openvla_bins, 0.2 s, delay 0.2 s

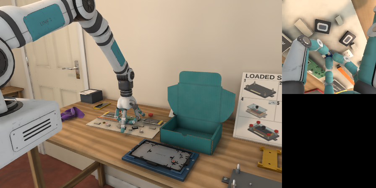R -67 150 1045, 4 96 27, -89 -9 44, 16, tips 0 -16 133, 112 -36 129, 9 13 133, -9 13 133, -110 -36 132. Base. Camera 442, -4 -96 -27

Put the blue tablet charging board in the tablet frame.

128 128 128 128 128 128 13 128 132 128 128 128 128 126 125 128 130 125 128 127 128 127 128 128 128
